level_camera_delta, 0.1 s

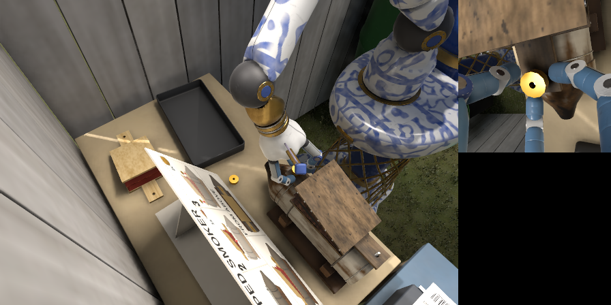R 143 559 327, 43 90 -9, -88 44 17, 31, tips 0 -23 147, 20 12 146, -21 12 147. Base. Camera 719, -1 83 55, 100 1 0

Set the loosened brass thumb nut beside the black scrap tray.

R499499502497549491501t500500501i501501501m500500500 B500500500
